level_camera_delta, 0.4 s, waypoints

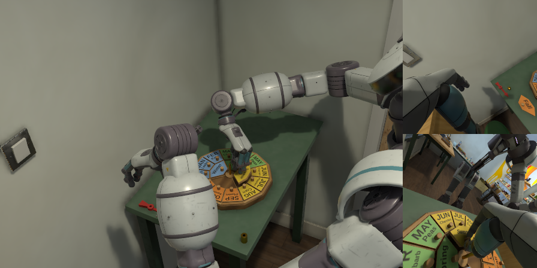R 50 1133 1223, -13 97 -22, 49 -13 -86, 0, tips 21 43 153, 24 71 155, 9 56 79. L -202 890 905, 0 100 0, 87 0 -50, 119, tips 21 14 152, 30 -130 154, 6 -130 154. Base. Camera 1205, -5 62 79, 100 8 0

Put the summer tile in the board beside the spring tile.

R500503500501500500499t502505499i501496499m500500500 L500500500 B500500500
